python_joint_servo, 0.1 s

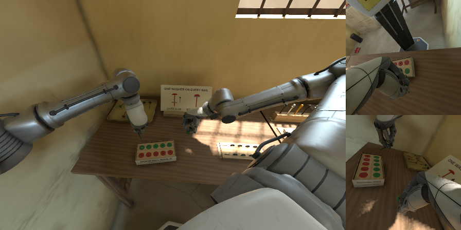R joints 7 102 -39 137 64 -21 36, 432 -361 869, -12 22 -97, 90 43 -1, 0, tips 19 44 122, 20 56 123, 7 48 70, -11 46 62. L joints 84 13 -66 90 99 -95 -87, 535 -134 935, 36 -2 -93, 93 1 36, 2, tips 17 -38 134, 26 -55 135, 6 -56 135, -12 -47 60. Torso joints 683. Base. Head -34 43. Camera 123 -50 1387, 60 -41 -68, -57 -82 0
right.servo_j([0.121, 1.779, -0.689, 2.397, 1.111, -0.370, 0.631])
right.gripper.move(0.000)
right.move_thumb(0.019, 0.044, 0.122)
right.move_index(0.020, 0.056, 0.123)
right.move_middle(0.007, 0.048, 0.070)
right.move_ring(-0.011, 0.046, 0.062)
left.servo_j([1.464, 0.234, -1.149, 1.574, 1.724, -1.661, -1.523])
left.gripper.move(0.002)
left.move_thumb(0.017, -0.038, 0.134)
left.move_index(0.026, -0.055, 0.135)
left.move_middle(0.006, -0.056, 0.135)
left.move_ring(-0.012, -0.047, 0.060)
torso.move(0.683)
base.move(0.000, 0.000, 0.000)
head.move(-0.601, 0.750)

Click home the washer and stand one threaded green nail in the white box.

right.servo_j([0.057, 1.619, -0.612, 2.382, 0.835, -0.520, 0.905])
right.move_thumb(0.019, 0.049, 0.120)
right.move_index(0.020, 0.054, 0.122)
left.servo_j([1.472, 0.241, -1.173, 1.637, 1.690, -1.671, -1.553])
left.gripper.move(0.000)
left.move_thumb(0.016, -0.059, 0.126)
left.move_index(0.023, -0.045, 0.131)
left.move_middle(0.006, -0.047, 0.130)
